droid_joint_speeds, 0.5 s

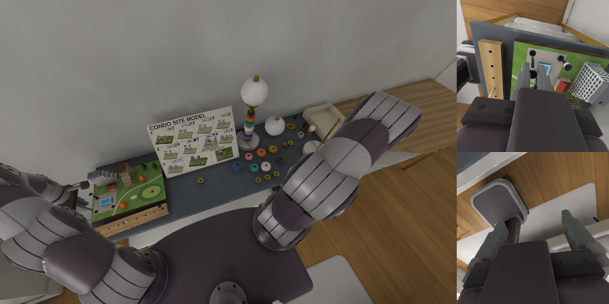R joints 69 9 52 120 -16 -1 -38, 139 -388 140, 1 -1 -100, -26 -97 1, 94. L joints 39 63 -3 87 0 32 51, 428 488 113, 1 1 -100, 100 0 1, 13. Torso joints 765. Base. Camera 8 -23 868, 52 -19 -83, -34 -94 0

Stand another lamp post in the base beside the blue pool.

[0.00, 0.00, 0.00, 0.00, 0.00, 0.00, 0.00, 0.00, 0.00, 0.08, 0.03, -0.05, 0.03, -0.06, -0.03, 1.00, 0.000, 0.000, 0.000, 0.000]
